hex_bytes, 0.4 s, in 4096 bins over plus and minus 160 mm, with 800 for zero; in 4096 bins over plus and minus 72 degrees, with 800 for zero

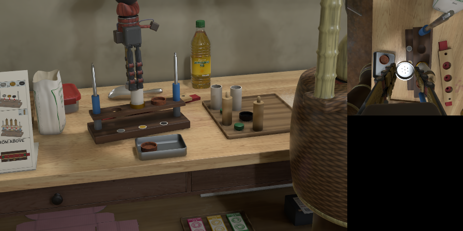R -143 537 1577, 2 100 -1, -35 1 94, 49. Camera 742, -1 39 92, 100 3 0

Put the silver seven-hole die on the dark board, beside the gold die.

9F9B04A7F8017FC7FFB3E
